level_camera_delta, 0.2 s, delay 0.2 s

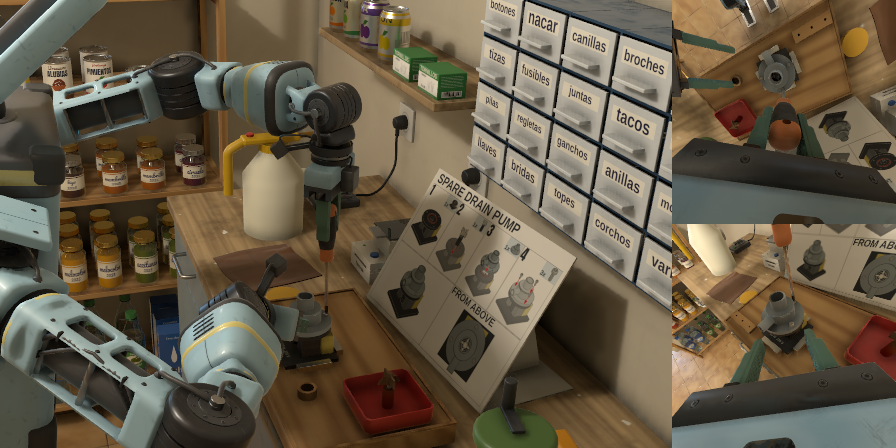R -60 725 1195, 30 53 79, 94 -1 -34, 56. L 6 608 1302, -1 100 0, 34 1 94, 32. Base. Camera 877, 1 42 91, 100 -3 0

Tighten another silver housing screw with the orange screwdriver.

R500500500 L500500497501392501468 B500500500
